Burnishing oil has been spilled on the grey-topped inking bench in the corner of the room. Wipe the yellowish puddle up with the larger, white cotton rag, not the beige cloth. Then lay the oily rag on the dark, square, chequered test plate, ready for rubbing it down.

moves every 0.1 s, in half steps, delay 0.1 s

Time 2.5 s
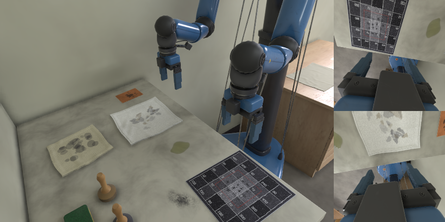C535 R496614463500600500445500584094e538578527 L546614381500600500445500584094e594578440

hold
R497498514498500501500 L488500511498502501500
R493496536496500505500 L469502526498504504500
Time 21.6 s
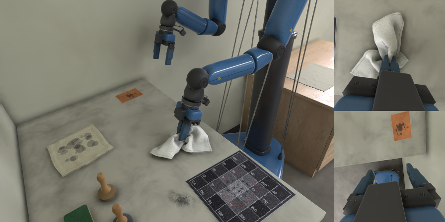C535 R485608510475595482443500582094e559588561 L503643409469593481448500585008e591582457

L550518470
L537518458
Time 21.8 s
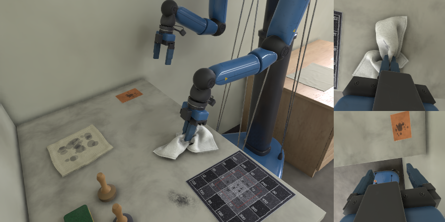C535 R485608510475595482443500582094e559588561 L508643408469593482448499585008e594583458

L517516447
L500516444
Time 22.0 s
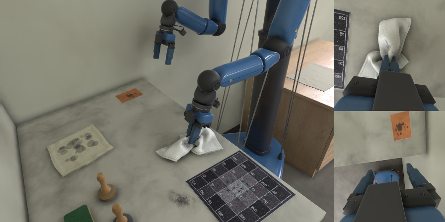C535 R485608510475595482443500582094e559588561 L510643405469593482448499585008e596584457

L483516446
L469516451
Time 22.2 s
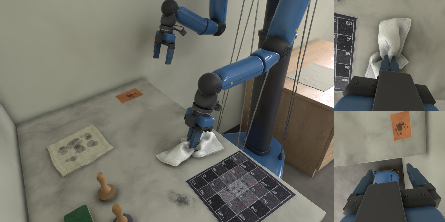C535 R486608510475595482443500582094e559588561 L510643398470594483448499585008e593582454

R497502495 L457516462
L450516474
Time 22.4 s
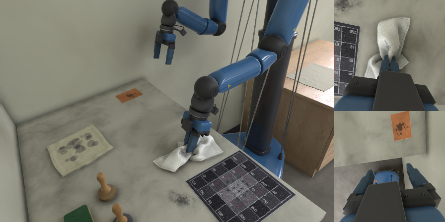C535 R486608510475595482443500582094e559588561 L507643393471594482448500585008e589580450

L446516489
L445516501
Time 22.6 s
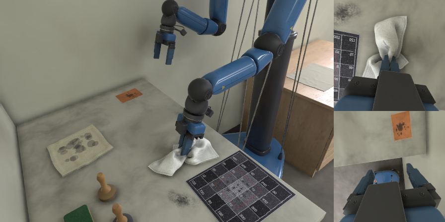C535 R486608510475595482443500582094e559588561 L501643391471594482448500585008e584577447

L450516520
L462516536
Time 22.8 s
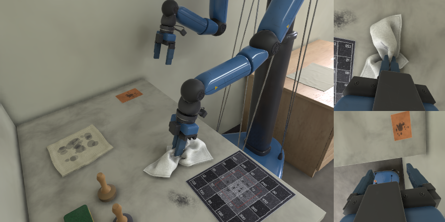C535 R486608509475595482443500582094e559588561 L496643391471594481448501585008e579574445

L488516547
L517516546
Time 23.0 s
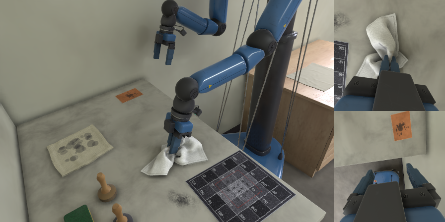C535 R485608509475595482443500582094e559588561 L492643395471594481448501585008e577573446

R499500498 L541516535
L554516519
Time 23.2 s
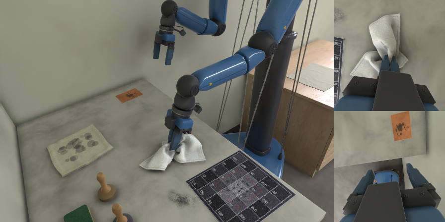C535 R485608509475595482443500582094e559588561 L494643399470593481448501585008e580576449

R502500499 L556518493
L551518472
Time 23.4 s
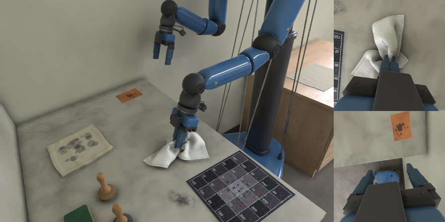C535 R485608510475595482443500582094e558588561 L499643400469593481448500585008e584579451

L549518459
L546512454
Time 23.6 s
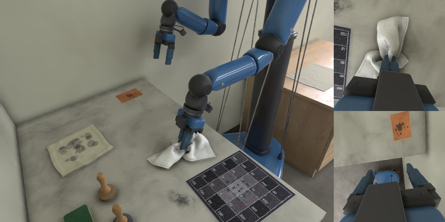C535 R485608510475595482443500582094e559588561 L504643397469593482448499585008e587580451

L538488460501498497500
R499500496 L529460468501496497500
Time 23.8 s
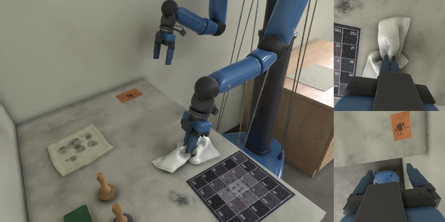C535 R485608510475595482442500582094e559588561 L508643392470594482448499585008e589580450

R500500500 L522430475499494498500
L519410482499494498500
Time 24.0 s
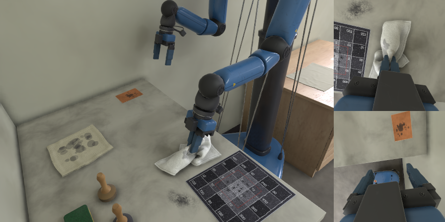C535 R485608509475595482442500582094e558588561 L511637389471594482446500584008e591581449

R501498504 L522406482500492500500
L525408473500490500500
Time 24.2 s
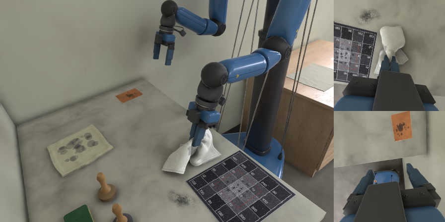C535 R485608509475595482443500582094e559588561 L513627387471594481444500583008e591581449

L538422457502486499500
L551438443502480499500
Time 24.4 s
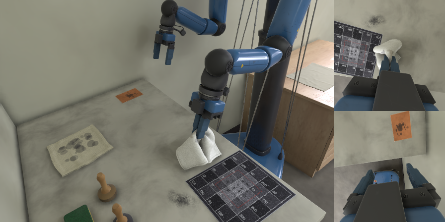C535 R485608510475595482443500582094e559588561 L516617384472594479441500581008e591580448

L562462431500476500500
L567482425499472498500
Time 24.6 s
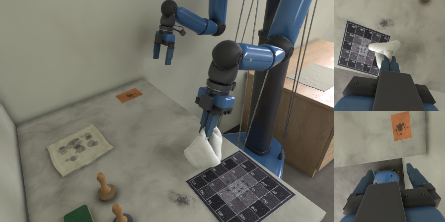C535 R485608509475595482443500582094e559588561 L522611377474594478434499575008e592579445

R501500502 L570496422499472498500
L568500426500472500500
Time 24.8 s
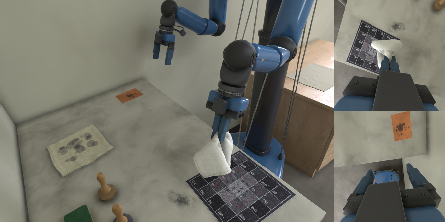C535 R485608509475595482443500582094e558588561 L530610368477594475427500568008e593579442

L556500440500478500500
R500500500 L539500458499484498500
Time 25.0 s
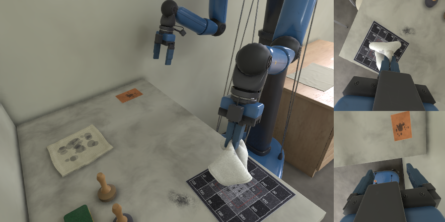C535 R485608509475595482443500582094e559588561 L537611360479594473420499561008e595578439

L521502478
hold
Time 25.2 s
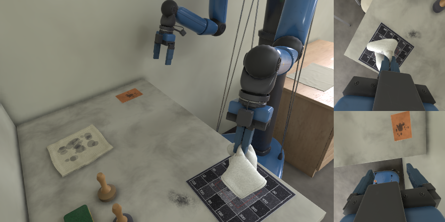C535 R485608509475595482443500582094e559588561 L541611356481594472418500557008e595577437

hold
L499498503500498500500
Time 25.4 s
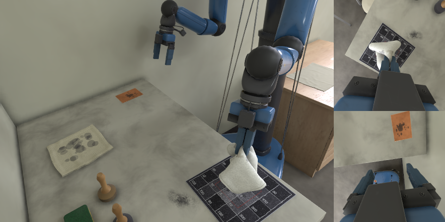C535 R485608509475595482443500582094e559588561 L541611356481594472418500557008e595577436

hold
hold
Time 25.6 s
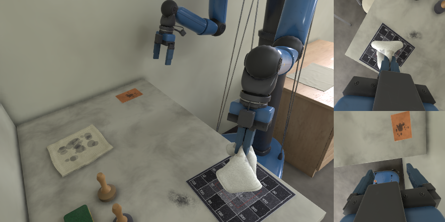C535 R485608509475595482443500582094e559588561 L541611356481594472417500556008e595577436

hold
hold
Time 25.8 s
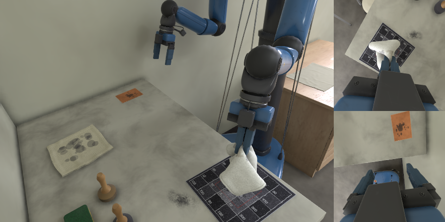C535 R485608509475595482443500582094e559588561 L541611356481594472417500556008e595577436

L499520496
L499542491
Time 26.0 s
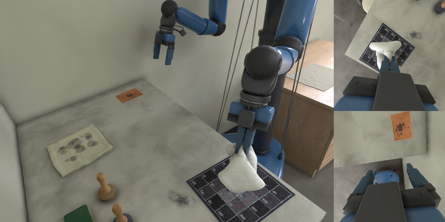C535 R485608509475595482443500582094e559588561 L541611356481594472417500556008e595577436

L499556491
L498562494
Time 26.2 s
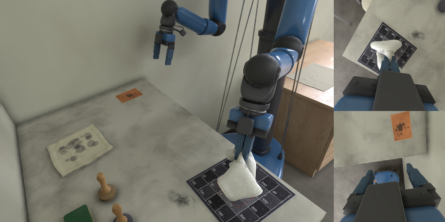C535 R485608509475595482443500582094e559588561 L541617355481594472417500556008e596577436

L501566497
L502564499
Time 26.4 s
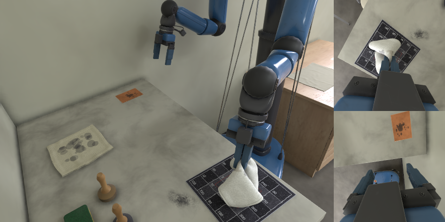C535 R485608509475595482443500582094e559588561 L540624354481594472417500556008e596578437

L500556500
L501548502
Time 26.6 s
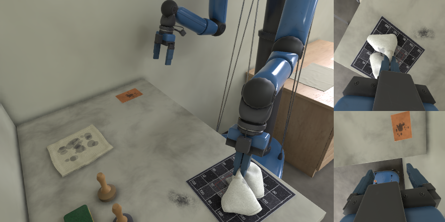C535 R485608509475595482443500582094e559588561 L541631354481594472417500556008e596578437

L501540502
L500530500
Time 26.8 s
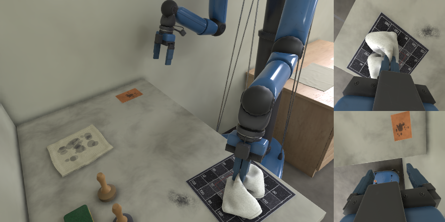C535 R485608509475595482443500582094e559588561 L541636354481594472417500556008e596578437

L500516500
hold
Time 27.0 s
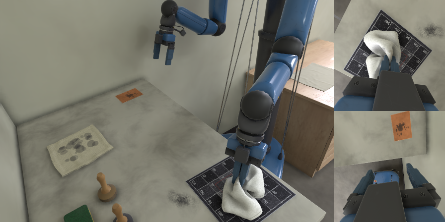C535 R485608509475595482443500582094e559588561 L541639354481594472417500556008e596578437

hold
hold
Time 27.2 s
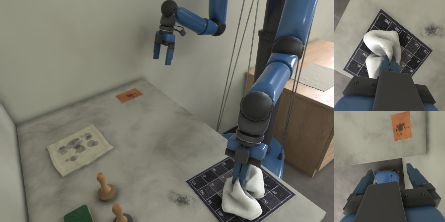C535 R485608509475595482443500582094e559588561 L541639354481594472417500556008e596578437

L500500500500500500540
L500500500500500500540
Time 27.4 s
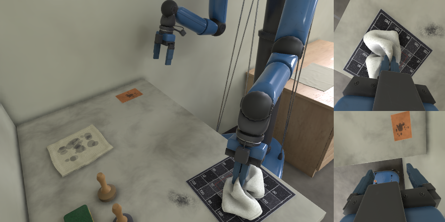C535 R485608509475595482443500582094e559588561 L541639354481594472417500556008e596578437

L500500500500500500540
L500500500500500500540
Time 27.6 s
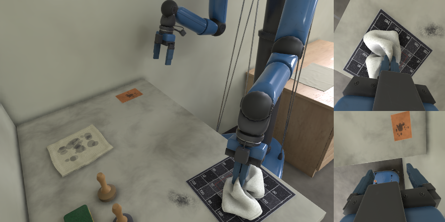C535 R485608509475595482443500582094e559588561 L541639354481594472417500556008e596578437

L500500500500500500528
L500500500
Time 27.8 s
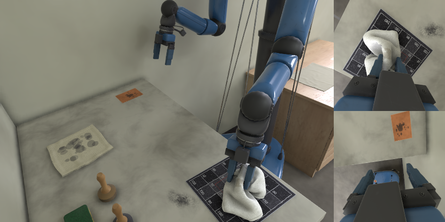C535 R485608509475595482443500582094e559588561 L541640354481594472417500556044e596578437

hold
hold
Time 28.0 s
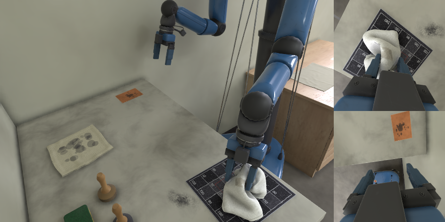C535 R485608509475595482443500582094e559588561 L541640354481594472417500556050e596578437

hold
hold
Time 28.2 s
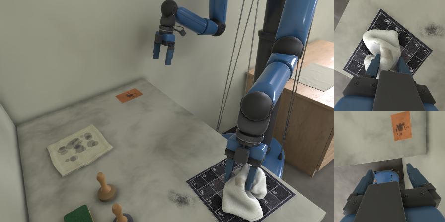C535 R485608509475595482443500582094e559588561 L541640354481594472417500556050e596578437

hold
hold
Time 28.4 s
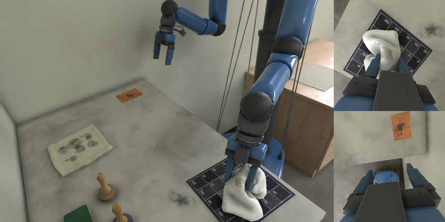C535 R485608509475595482443500582094e559588561 L541640354481594472417500556050e596578437

hold
hold
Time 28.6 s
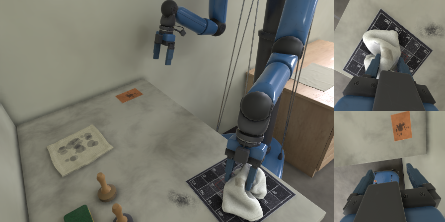C535 R485608509475595482443500582094e559588561 L541640354481594472417500556050e596578437

hold
hold
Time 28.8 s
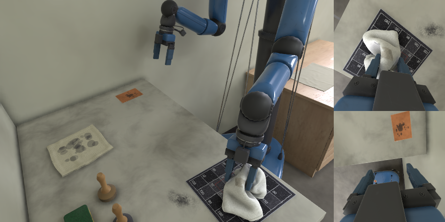C535 R485608509475595482443500582094e559588561 L541640354481594472417500556050e596578437

hold
hold
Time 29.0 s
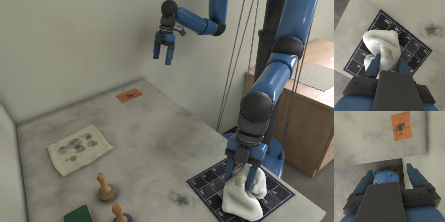C535 R485608509475595482443500582094e559588561 L541640354481594472417500556050e596578437

hold
hold
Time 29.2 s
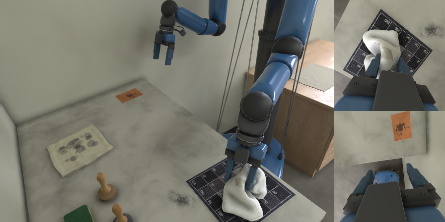C535 R485608509475595482443500582094e559588561 L541640354481594472417500556050e596578437

hold
hold
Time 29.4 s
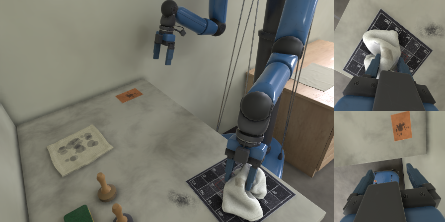C535 R485608509475595482443500582094e559588561 L541640354481594472417500556050e596578437

hold
hold
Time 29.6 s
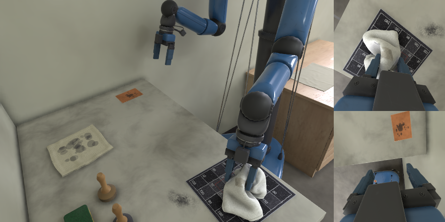C535 R485608509475595482443500582094e559588561 L541640354481594472417500556050e596578437

hold
hold
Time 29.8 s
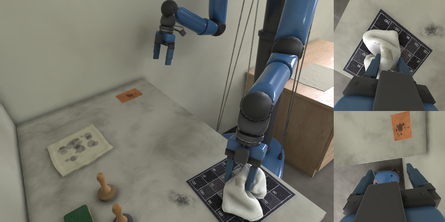C535 R485608509475595482443500582094e559588561 L541640354481594472417500556050e596578437

hold
hold
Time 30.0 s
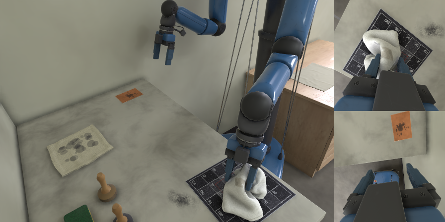C535 R485608509475595482443500582094e559588561 L541640354481594472417500556050e596578437

hold
hold
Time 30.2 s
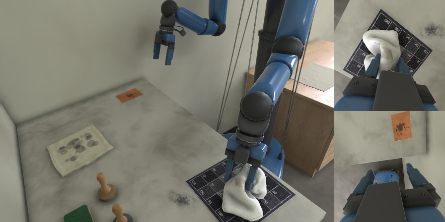C535 R485608509475595482443500582094e559588561 L541640354481594472417500556050e596578437

hold
hold
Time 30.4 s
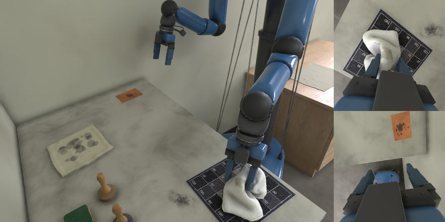C535 R485608509475595482443500582094e559588561 L541640354481594472417500556050e596578437

hold
hold
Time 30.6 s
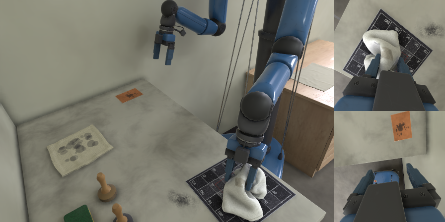C535 R485608509475595482443500582094e559588561 L541640354481594472417500556050e596578437

hold
hold
